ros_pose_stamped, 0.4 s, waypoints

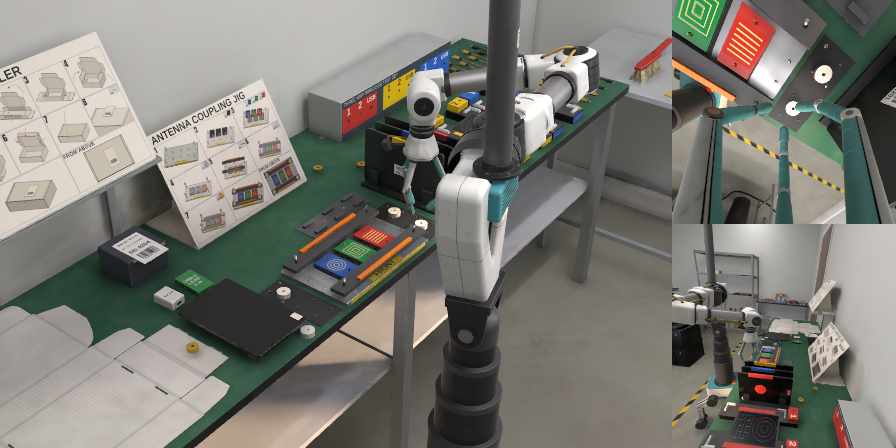R 272 -432 69, 1 0 -100, -18 -98 0, 40, tips 0 -27 199, 23 13 199, -23 13 199. Base. Camera -357 1533 1368, 33 -77 -55, -92 -39 0
pose: {position: {x: 0.2715, y: -0.4323, z: 0.0694}, orientation: {x: -0.996, y: 0.089, z: -0.003, w: 0.000}}
gripper: {position: 0.0404}
thumb: {thumb_x: 0.0000, thumb_y: -0.0265, thumb_z: 0.1992}
index: {index_x: 0.0231, index_y: 0.0134, index_z: 0.1993}
middle: {middle_x: -0.0229, middle_y: 0.0133, middle_z: 0.1992}
base: {forward: 0.0000, left: 0.0000, turn_left: 0.000}

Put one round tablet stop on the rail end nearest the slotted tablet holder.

pose: {position: {x: 0.2680, y: -0.4532, z: 0.0625}, orientation: {x: -0.984, y: 0.178, z: 0.000, w: 0.001}}
gripper: {position: 0.0407}
index: {index_x: 0.0231, index_y: 0.0138, index_z: 0.1991}
middle: {middle_x: -0.0232, middle_y: 0.0136, middle_z: 0.1993}
base: {forward: -0.0001, left: 0.0001, turn_left: 0.000}
